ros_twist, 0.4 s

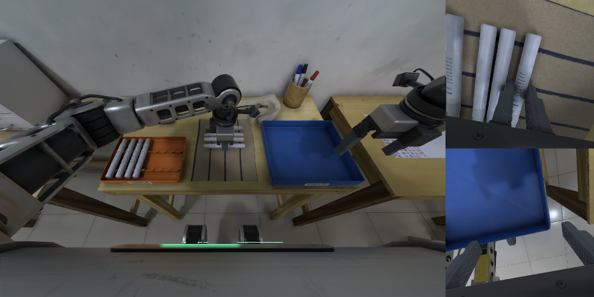R 310 -348 138, 0 0 -100, 0 -100 0, 110. L 412 -7 18, 0 0 -100, -100 1 0, 16. Base. Head 0 56. Camera 111 0 441, 56 0 -83, 0 -100 0

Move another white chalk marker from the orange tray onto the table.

right_twist: {linear: {x: 0.000, y: 0.000, z: 0.000}, angular: {x: 0.00, y: 0.00, z: 0.00}}
right_gripper: {position: 0.110}
left_twist: {linear: {x: 0.000, y: 0.000, z: 0.001}, angular: {x: 0.00, y: 0.00, z: 0.00}}
left_gripper: {position: 0.031}
cmd_vel: {linear: {x: 0.000, y: 0.000}, angular: {z: 0.000}}
head: {pan: 0.00, tilt: 0.00}
